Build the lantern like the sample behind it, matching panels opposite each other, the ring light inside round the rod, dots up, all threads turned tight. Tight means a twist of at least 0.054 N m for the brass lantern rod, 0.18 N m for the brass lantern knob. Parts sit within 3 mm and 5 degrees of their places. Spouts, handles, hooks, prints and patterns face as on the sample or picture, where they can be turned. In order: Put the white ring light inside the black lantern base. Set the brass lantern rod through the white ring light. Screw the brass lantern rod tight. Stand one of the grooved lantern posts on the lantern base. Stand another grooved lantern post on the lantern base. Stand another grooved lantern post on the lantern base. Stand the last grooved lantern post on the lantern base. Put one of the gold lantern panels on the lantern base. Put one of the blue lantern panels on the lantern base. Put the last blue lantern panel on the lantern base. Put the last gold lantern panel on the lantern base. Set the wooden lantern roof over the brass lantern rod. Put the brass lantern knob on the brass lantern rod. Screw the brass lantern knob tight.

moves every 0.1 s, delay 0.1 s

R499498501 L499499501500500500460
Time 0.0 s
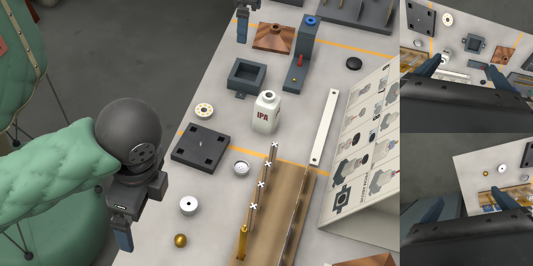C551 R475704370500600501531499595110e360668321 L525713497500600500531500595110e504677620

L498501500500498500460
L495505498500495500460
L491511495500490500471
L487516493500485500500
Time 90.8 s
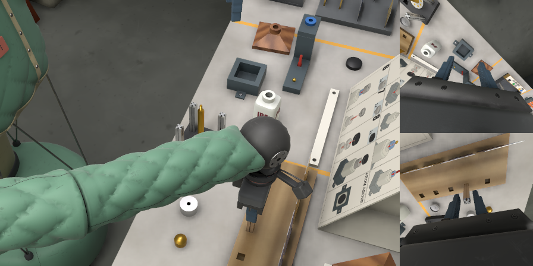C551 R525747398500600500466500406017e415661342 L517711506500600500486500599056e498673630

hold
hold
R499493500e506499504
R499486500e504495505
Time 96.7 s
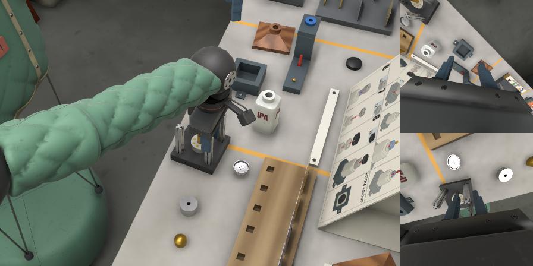C551 R504746440500600500459500409030e421649353 L517711506500600500486500599056e498674630

R503474498500496500500
R509475497500491500500
R515481496500486500500e508503504
R518488495500482500500e512506505
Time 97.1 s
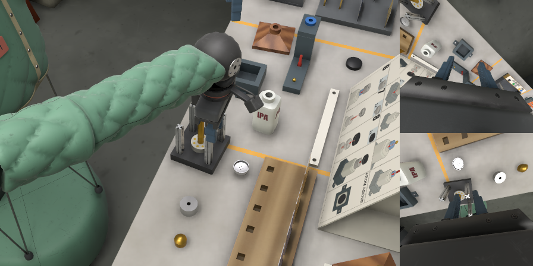C551 R508735439500600500471500404030e420647354 L517711507500600500486500599056e498674630

R519492494500481500500
R519495494500482500500
R518497494500482500500
R518498494500481499500
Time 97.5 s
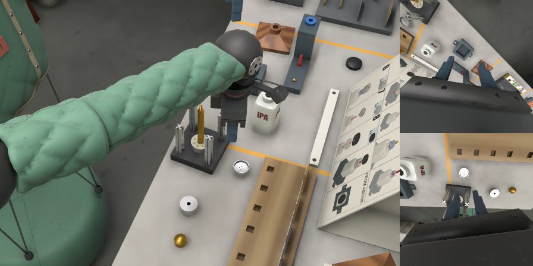C551 R516734437499600500496500400030e423650354 L517711506500600500486500599056e498674630

R519498495500481499500
R519499495500481500500
R518500495500482500500
R519500494500482499500e516512507
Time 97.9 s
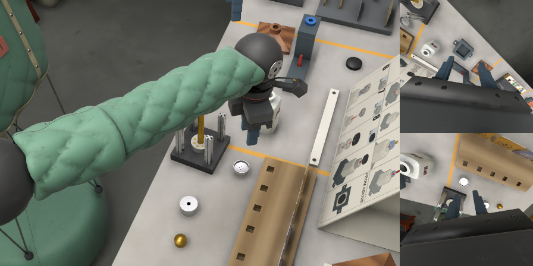C551 R526734434500600500528500404030e429656355 L517711507500600500486500599056e498673630

R519500494500481499500e515511507
R518501494500481500500
R518501494500482500500
R518501494500482500500
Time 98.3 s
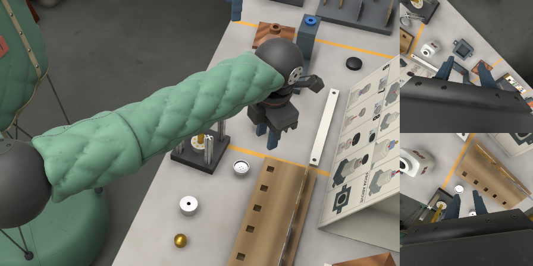C551 R535734432500600500554500416030e433659357 L517711507500600500486500599056e498673630

R519502495500482500500
R519503495500482499500
R518503494500482499500
R518503494500482500500
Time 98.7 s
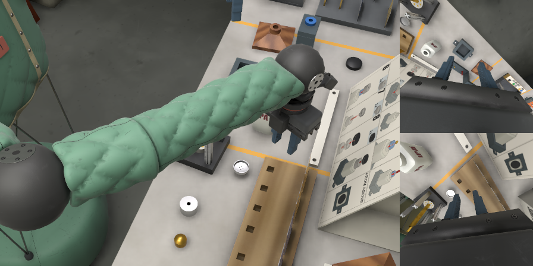C551 R542736430500600500573500432030e437663359 L517711507500600500486500599056e498673630

R518505495500482500500
R518507495500482499500e517514511
R518509494500482499500
R515514495500484500500
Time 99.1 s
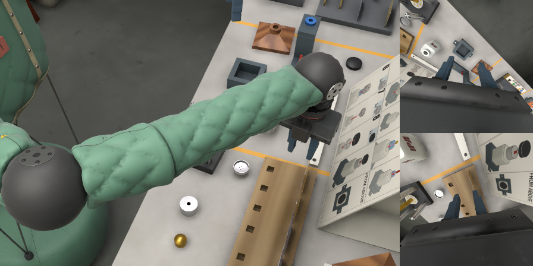C551 R552740427500600500590500457030e443669362 L517711507500600500486500599056e498673630

R510520497500489500500
R504520498
R500517499500499499500
R499509499
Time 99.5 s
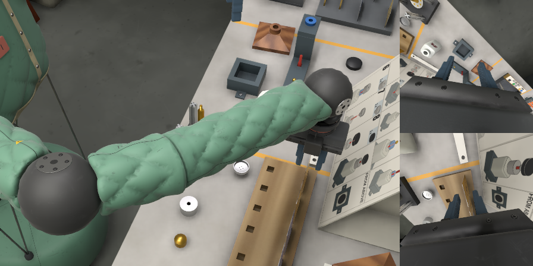C551 R555748426500600500594500467030e446675363 L517711506500600500486500599056e498673630

R498504499
hold
hold
hold
R500498499500500500470
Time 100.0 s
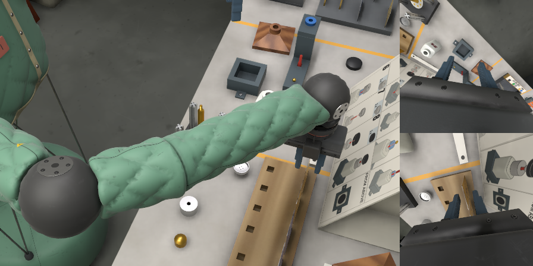C551 R555750426500600500594500467030e446675363 L517711507500600500486500599056e498673630

hold
hold
hold
hold
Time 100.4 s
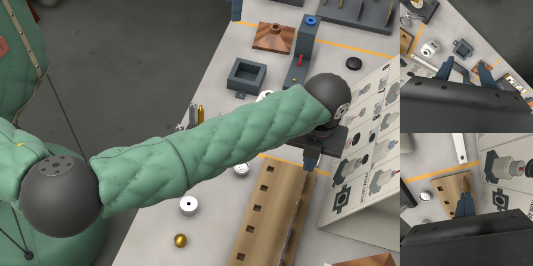C551 R556750426500600500594500467000e446675363 L517711507500600500486500599056e498673630

R499492499
R498483500
R495470502e502489507
R490460506499501500500
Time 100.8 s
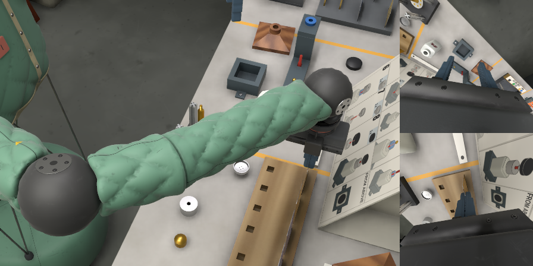C551 R555745426500600500594500467000e446674363 L517711506500600500486500599056e498673630

R480457514
R470462521499501501500
R464468525499502501500
R461472527498502501500e493481503
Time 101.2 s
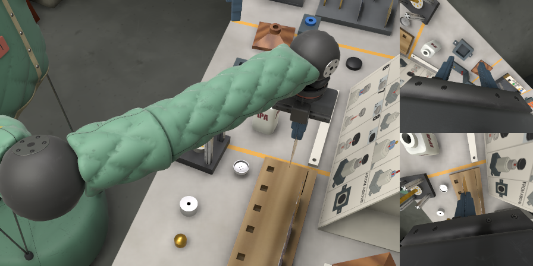C551 R543727435500600498594500465000e440662363 L517711507500600500486500599056e498673630

R459475527498502501500e493481504
R458475528e493483503
R457476525499502501500e492485502
R454475522498502501500e490484501
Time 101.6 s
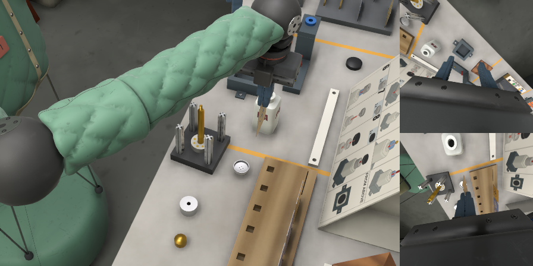C551 R526717447499600495593499462000e434652363 L517711507500600500486500599056e498673630

R452476518498502501500e488485499
R452477515499502501500e487486497
R451481511499502502500e485487495
R453488507499502502500e485491494
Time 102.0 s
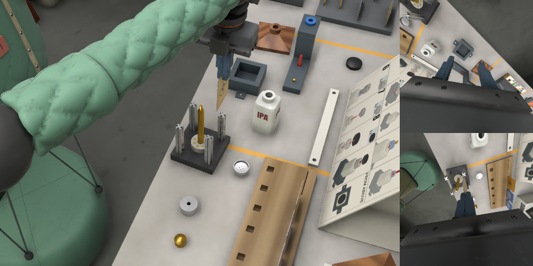C551 R505707454498600493592499460000e426643361 L517711506500600500486500599056e498673630

R460504505499501501500
R470520503499501501500
R482528501
R493527500
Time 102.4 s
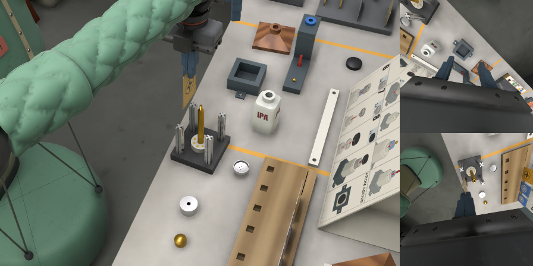C551 R492714456496600491591500458000e422644358 L517711507500600500486500599056e498674630

R497520500e508510499
R498513500
R497506500
hold
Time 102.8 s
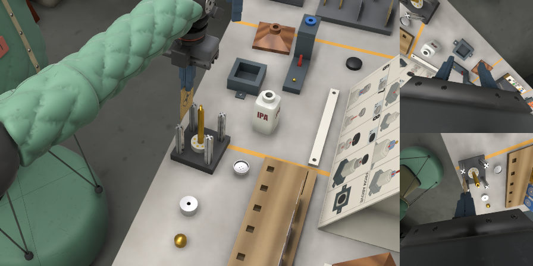C551 R492721456496600491591500458000e424646357 L517711507500600500486500599056e498674630

hold
hold
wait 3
R499500500
R500501501
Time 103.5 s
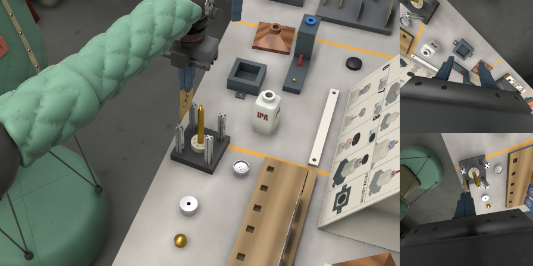C551 R492721456496600491591500458000e424646357 L517711507500600500486500599056e498674630

R500503501
R499503500
R499503500
R499502501
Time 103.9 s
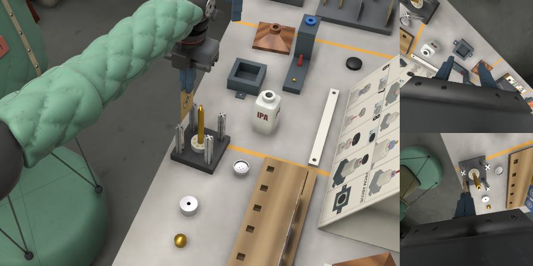C551 R492723457496600491591500458000e425647358 L517711507500600500486500599056e498674630

R499501501
R499501500
R499501500
R499502499
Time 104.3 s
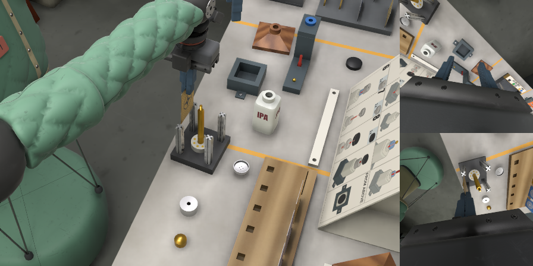C551 R492724457496600491591500458000e426648358 L517711507500600500486500599056e498674630

R499501499
hold
hold
R498500498502500498500
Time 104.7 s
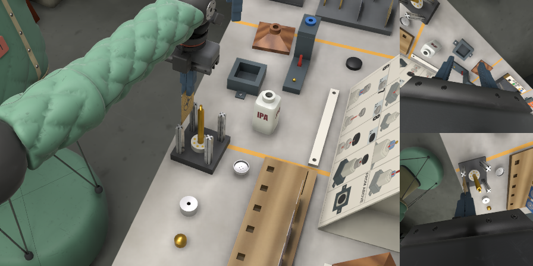C551 R492725457496600491591500458000e426648358 L517711506500600500486500599056e498674630

R497502496505500497500
R496505495506500497500
R496509496506500498500
R498518497e503514494
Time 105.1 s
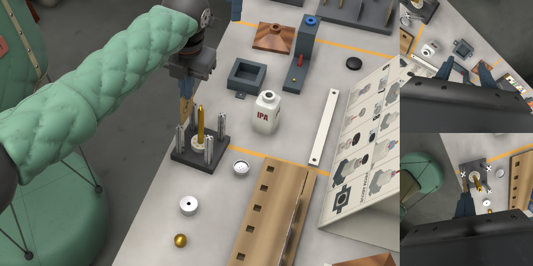C551 R491728455500600499591500458000e422653352 L517711506500600500486500599056e498673630

R499528499e509514498
R499533500e512517500
R499532500e512518500
R499523500e510515500
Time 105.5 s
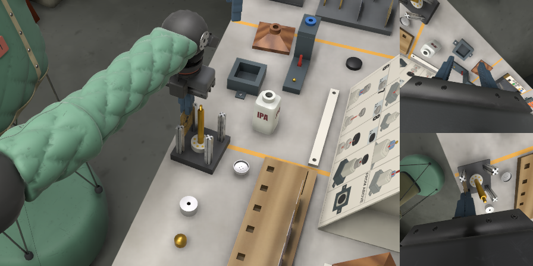C551 R491740455500600500591500458000e424656352 L517712507500600500486500599056e498674630

R499515500e508511500
R498506499
hold
R499499500
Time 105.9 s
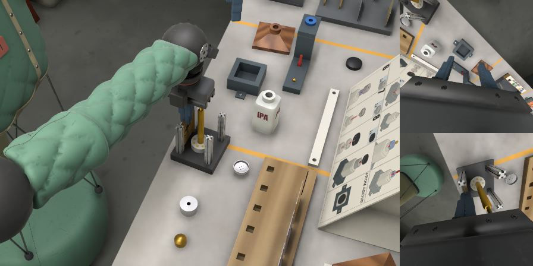C551 R491746455500600500591500458000e426660351 L517711506500600500486500599056e498673630

hold
R499499499500500500517
R499499499
hold
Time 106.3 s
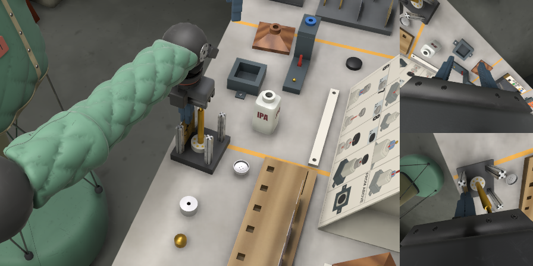C551 R491746455500600500591500458000e427660351 L517711507500600500486500599056e498674630

hold
hold
hold
hold
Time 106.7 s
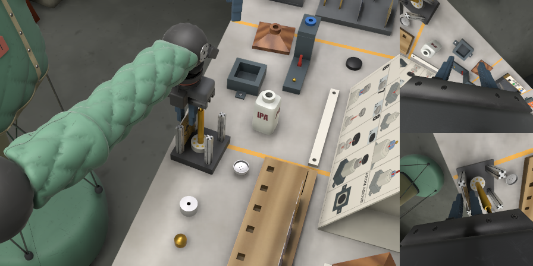C551 R491746455500600500591500458017e427660351 L517711507500600500486500599056e498674630

R499493500
R499485500
R499472499
R499460499e492487500
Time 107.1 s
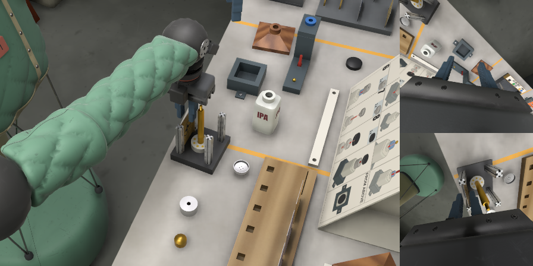C551 R491740455500600500591500458017e425658351 L517711506500600500486500599056e498674630

R501454497e490484501
R504456493e491488500
R511468484500499500500e494497497
R518484475e496505494
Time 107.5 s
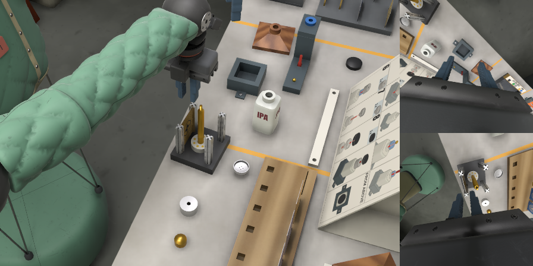C551 R494722452500600500591500459017e420651351 L517711507500600500486500599056e498674630

R525500467500499500500e499514491
R528509463500498500500e502518491
R530512461e504519492
R530512461500498499500e504519493
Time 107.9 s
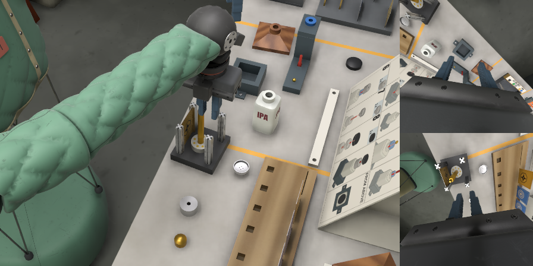C551 R507725436500600500592501460017e418657346 L517711506500600500486500599056e498673630

R530512462e506518495
R530511462500499500500e507517497
R530512461499498500500e509517498
R530512461e510517499
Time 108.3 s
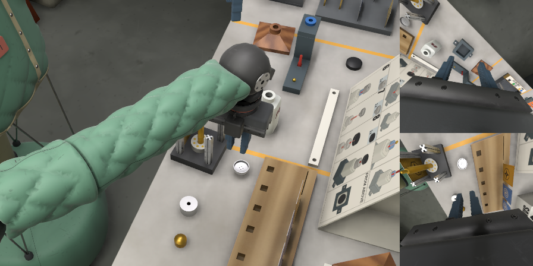C551 R520731419499600500593501463017e419663344 L517711506500600500486500599056e498674630

R531512461500498499500e511517500
R530511462e512517502
R530512462500499500500e514516504
R529512463499498500500
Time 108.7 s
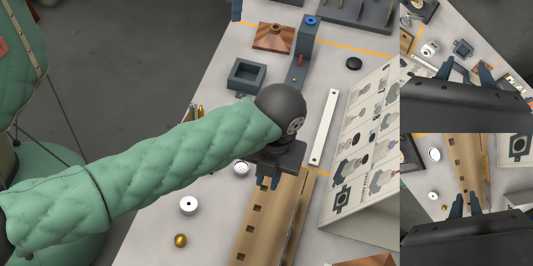C551 R534737402499600501594501465017e422669344 L517711506500600500486500599056e498674630

R524512469
R518513477500499499500
R510516487
R503518496
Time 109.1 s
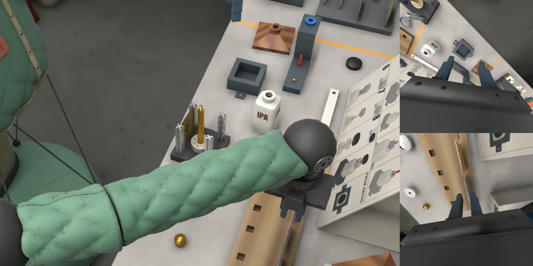C551 R543744391500600501594501467017e425675344 L517711506500600500486500599056e498673630

R500516500
R499513501
R499507501
R499501500
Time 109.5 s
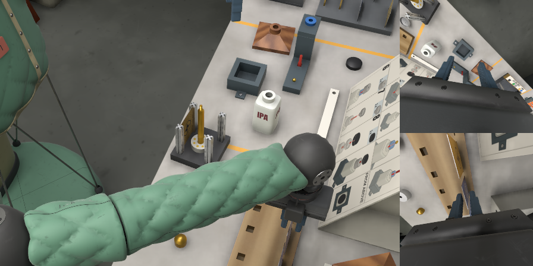C551 R543750391500600500594500467017e426677344 L517711506500600500486500599056e498673630

hold
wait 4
R499498501
hold
hold
